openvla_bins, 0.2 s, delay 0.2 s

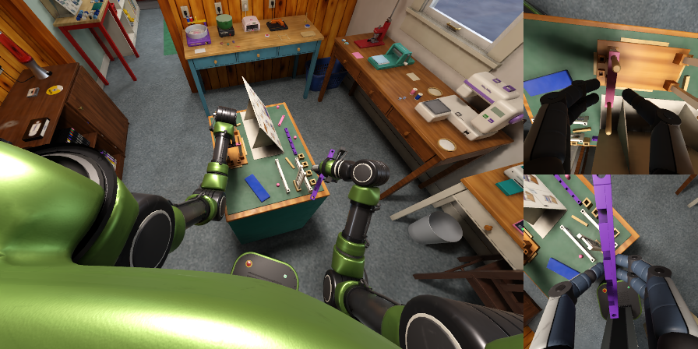R 243 -1 724, 7 13 99, 92 38 -12, 11, tips 0 -15 146, 12 13 147, -12 13 147. L -159 -174 945, -1 49 87, -26 -84 47, 32, tips 0 25 146, 12 -23 147, -12 -24 147. Base. Camera 934, 0 -49 -87

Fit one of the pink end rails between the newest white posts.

128 128 128 128 128 128 0 128 128 128 128 128 128 128 128 128 127 121 91 156 131 126 69 128 128 128 128 128 128 128 128 128 128 128 128
